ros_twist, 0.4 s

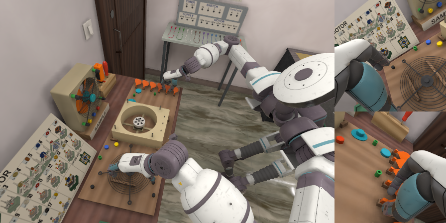R 606 -468 879, 5 -3 -100, 91 -41 6, 7, tips 22 39 153, 23 78 155, 8 54 93. L 863 164 1017, 0 0 -100, -94 34 0, 119, tips 22 14 152, 30 -130 154, 6 -130 154. Base. Camera 860 443 1697, -20 -64 -74, -98 17 11

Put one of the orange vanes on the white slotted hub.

right_twist: {linear: {x: -0.001, y: -0.002, z: -0.023}, angular: {x: 0.00, y: 0.00, z: 0.00}}
right_gripper: {position: 0.006}
right_thumb: {thumb_x: 0.000, thumb_y: 0.006, thumb_z: 0.000}
right_index: {index_x: 0.000, index_y: 0.000, index_z: 0.000}
right_middle: {middle_x: 0.000, middle_y: 0.000, middle_z: 0.000}
left_twist: {linear: {x: 0.000, y: 0.000, z: 0.000}, angular: {x: 0.00, y: 0.00, z: 0.00}}
left_gripper: {position: 0.119}
left_thumb: {thumb_x: 0.000, thumb_y: 0.000, thumb_z: 0.000}
left_index: {index_x: 0.000, index_y: 0.000, index_z: 0.000}
left_middle: {middle_x: 0.000, middle_y: 0.000, middle_z: 0.000}
cmd_vel: {linear: {x: 0.000, y: 0.000}, angular: {z: 0.000}}
